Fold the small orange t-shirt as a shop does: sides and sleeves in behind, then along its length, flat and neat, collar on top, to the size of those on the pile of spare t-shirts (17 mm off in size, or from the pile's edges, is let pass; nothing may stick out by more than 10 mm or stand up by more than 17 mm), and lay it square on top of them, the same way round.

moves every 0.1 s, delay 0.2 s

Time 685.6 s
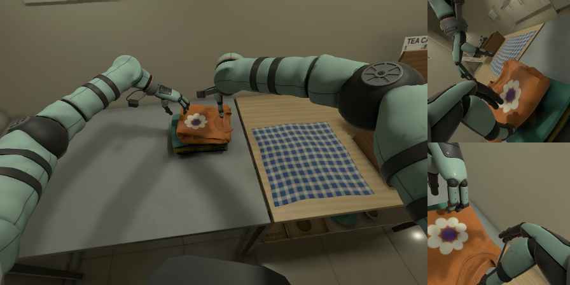C552 R504610378501600499487501599081t513489603i518589604m504589605e556543303 L466619380510599511401510496038t513486604i518436606m503435605e414573309 E508546

L501507498
L501508498500501500500
L501509499500501500500
L501509499499501500500
L500508499
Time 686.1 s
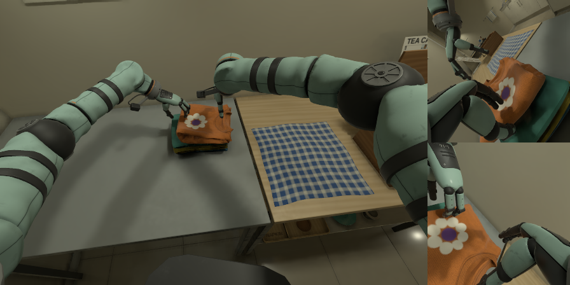C552 R504610378501600499487501599081t513489603i518589604m504589605e556543303 L466625380510599509401511497038t513486604i518436606m503435605e417575309 E508546

L500507498
L501506498500501500500
L501505499
L501503499
L501501498
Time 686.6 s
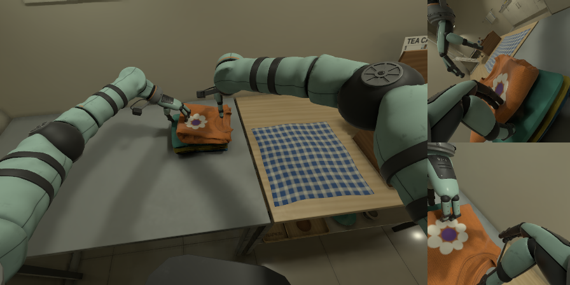C552 R504610378501600499487501599081t513489603i518589604m504589605e556543303 L466630380511599508401511499038t513486604i518436606m503435605e421577310 E508546

L501499498499500500500
hold
hold
hold
L500499498500500501500
